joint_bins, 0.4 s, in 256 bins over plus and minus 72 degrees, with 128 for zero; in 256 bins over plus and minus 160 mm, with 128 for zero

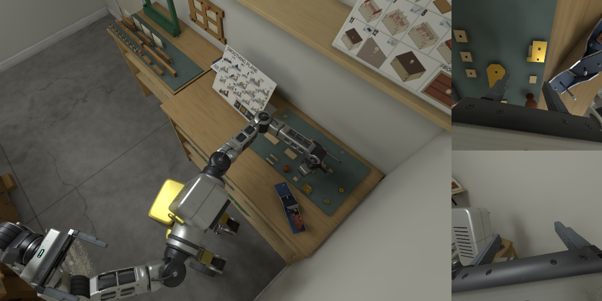R joints 59 145 47 71 -38 115 -158, -39 -273 683, 97 6 -24, 8 -99 7, 110. L joints 75 73 -79 93 -91 89 -15, 419 416 84, -5 -4 -100, -57 -82 7, 67. Torso joints 437. Base. Camera 314 -164 1321, -23 41 -88, 93 37 -7

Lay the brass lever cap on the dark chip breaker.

128 128 128 128 128 128 128 255 135 115 119 94 120 139 122 156 128 128 128 128
